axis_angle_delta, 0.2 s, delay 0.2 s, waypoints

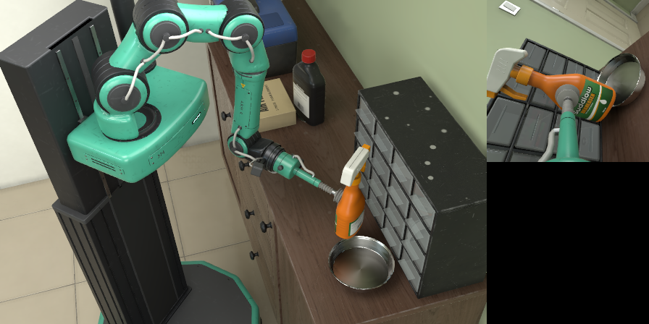R 488 166 166, 98 -8 -17, -19 -48 -86, 0. Camera 833 -687 1185, -42 58 -70, 85 51 -8

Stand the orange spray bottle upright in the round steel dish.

position: 4.5 -4.9 -0.5; rotation: 0.03 -0.01 1.00 13.9
